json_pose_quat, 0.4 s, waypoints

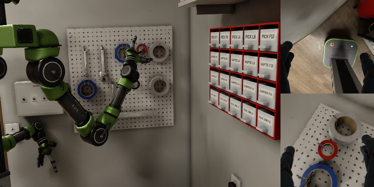R 716 -237 1612, 96 15 23, 27 -43 -86, 126, tips 0 -75 146, 12 74 147, -12 74 147. L 358 221 944, 5 0 -100, 0 -100 0, 126, tips 0 75 145, 12 -74 147, -12 -74 147. Camera -675 -1271 1678, 78 60 -18, 60 -80 -4
{"right": {"position": [0.716, -0.237, 1.612], "rotation": [0.455, -0.554, 0.277, -0.639], "gripper": 0.126, "thumb": [0.000, -0.075, 0.146], "index": [0.012, 0.074, 0.147], "middle": [-0.012, 0.074, 0.147]}, "left": {"position": [0.358, 0.221, 0.944], "rotation": [0.000, 1.000, 0.000, 0.027], "gripper": 0.126, "thumb": [0.000, 0.075, 0.145], "index": [0.012, -0.074, 0.147], "middle": [-0.012, -0.074, 0.147]}}

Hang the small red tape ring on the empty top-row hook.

{"right": {"position": [0.654, -0.286, 1.608], "index": [0.012, 0.074, 0.146], "middle": [-0.012, 0.074, 0.146]}}
